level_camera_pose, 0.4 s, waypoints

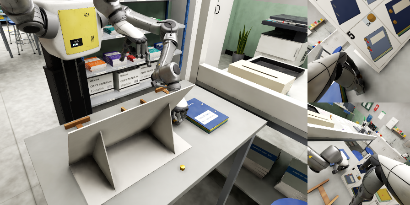R -56 278 718, 0 100 0, 90 0 -44, 71, tips 9 -10 133, 17 107 136, 7 47 81, -11 43 72. L 123 562 702, 1 100 -4, -41 4 91, 4, tips 17 -36 122, 19 -65 123, 7 -47 72, -11 -44 64. Base. Camera 565, 2 55 84, 100 -4 0
R486569430500600500590500456071t500500500i500500500m500500500r500500500 L531640425501600496459504591004t500500500i500500500m500500500r500500500 B500500500

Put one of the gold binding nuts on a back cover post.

R486569429500600500590500456072t501500500i500505498r501500500 L531637425501600496459504591000t500493498i501507497m500499496r500499497
